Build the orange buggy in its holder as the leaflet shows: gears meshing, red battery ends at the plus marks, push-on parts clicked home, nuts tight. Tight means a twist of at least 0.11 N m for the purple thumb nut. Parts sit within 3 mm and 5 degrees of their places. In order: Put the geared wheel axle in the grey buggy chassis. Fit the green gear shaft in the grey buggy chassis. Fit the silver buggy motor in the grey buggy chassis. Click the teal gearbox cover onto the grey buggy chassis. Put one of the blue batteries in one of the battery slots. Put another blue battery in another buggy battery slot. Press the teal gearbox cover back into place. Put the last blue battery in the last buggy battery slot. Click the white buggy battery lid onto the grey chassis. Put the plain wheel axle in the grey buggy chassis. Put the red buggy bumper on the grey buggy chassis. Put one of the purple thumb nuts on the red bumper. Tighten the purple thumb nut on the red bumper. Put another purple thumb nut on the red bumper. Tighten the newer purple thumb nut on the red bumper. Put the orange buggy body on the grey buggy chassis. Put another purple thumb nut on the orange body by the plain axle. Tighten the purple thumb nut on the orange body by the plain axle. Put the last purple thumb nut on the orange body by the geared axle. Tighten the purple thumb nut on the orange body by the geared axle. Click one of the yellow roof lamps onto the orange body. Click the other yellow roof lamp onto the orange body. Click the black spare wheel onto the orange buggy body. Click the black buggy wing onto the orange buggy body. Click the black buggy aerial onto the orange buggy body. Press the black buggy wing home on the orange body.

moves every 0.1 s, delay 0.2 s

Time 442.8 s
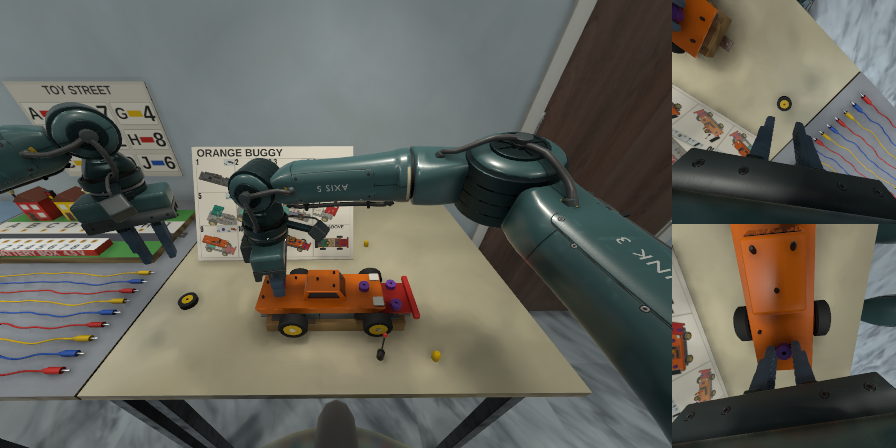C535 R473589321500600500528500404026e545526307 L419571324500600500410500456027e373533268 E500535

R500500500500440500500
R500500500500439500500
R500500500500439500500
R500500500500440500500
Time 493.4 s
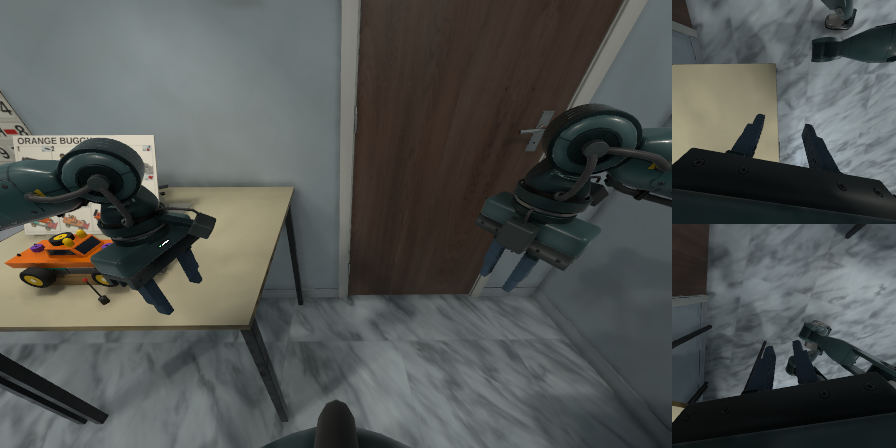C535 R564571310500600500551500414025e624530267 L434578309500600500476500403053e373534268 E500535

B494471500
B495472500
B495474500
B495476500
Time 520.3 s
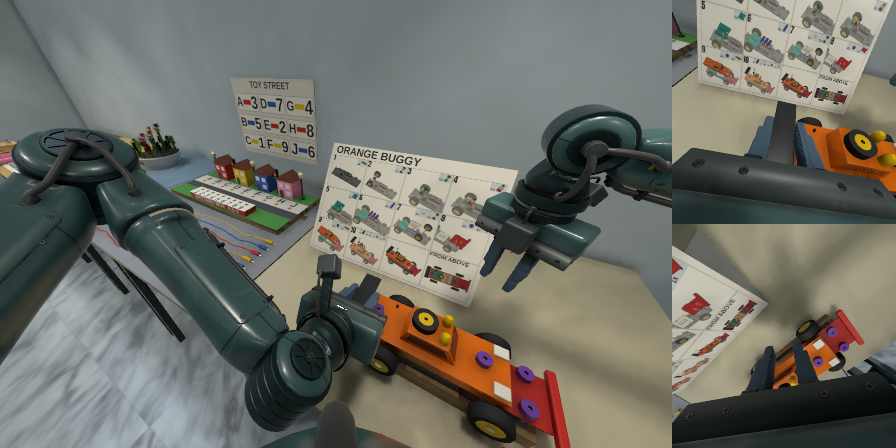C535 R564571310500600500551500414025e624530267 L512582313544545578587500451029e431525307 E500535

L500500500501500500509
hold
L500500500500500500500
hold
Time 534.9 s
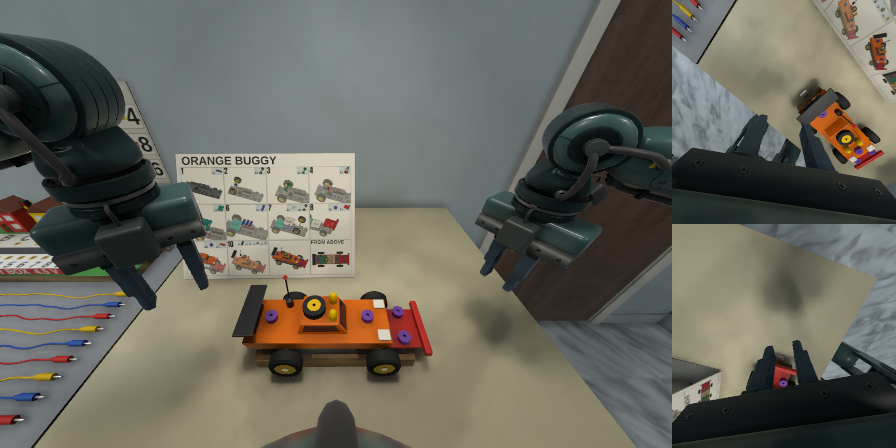C535 R564570310500600500551500414025e624530267 L449558294500600500586500551050e380524275 E500535

hold
hold
hold
hold
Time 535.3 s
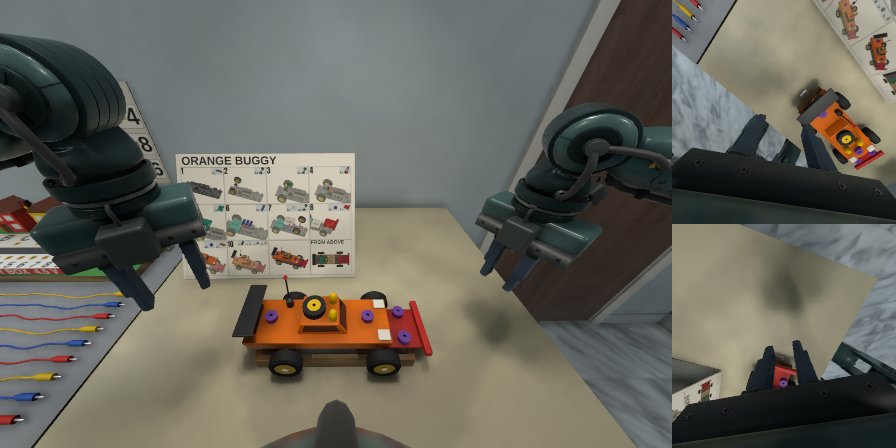C535 R564570310500600500551500414025e624530267 L449558294500600500586500551050e380524276 E500535

hold
hold
hold
hold
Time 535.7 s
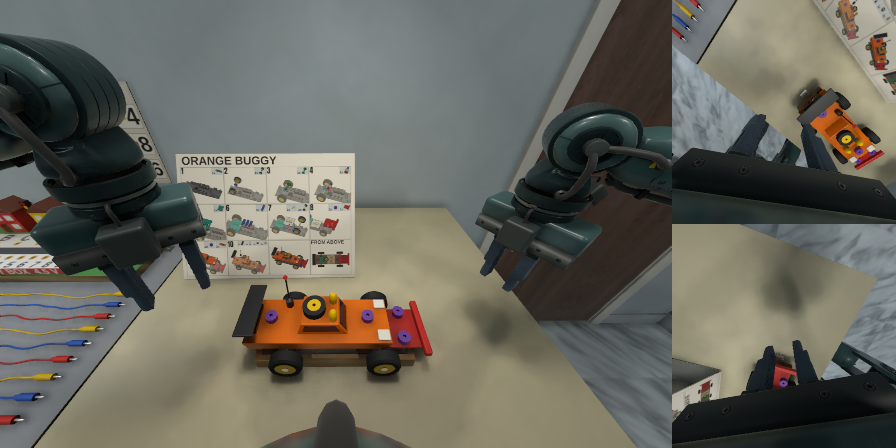C535 R564570310500600500551500414025e624530267 L449558294500600500586500551050e380524276 E500535

done
